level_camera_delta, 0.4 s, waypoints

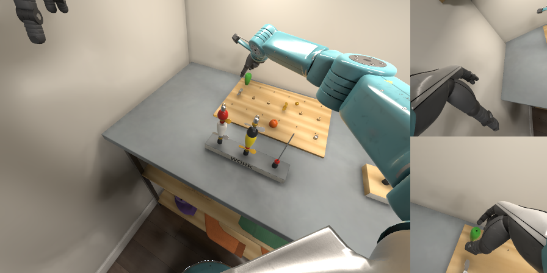R 179 393 688, -27 93 25, 64 -2 76, 33, tips 15 13 125, 15 80 125, 7 44 74. L -224 82 291, -14 99 -1, 27 2 -96, 96, tips 15 12 123, 21 -106 124, 4 -106 125. Base. Head -19 50. Camera 1328, 0 77 64, 100 0 0

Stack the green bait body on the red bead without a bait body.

R516529514500500500489t500508500i500490500m500500500 L500500500 B500500500 E501500
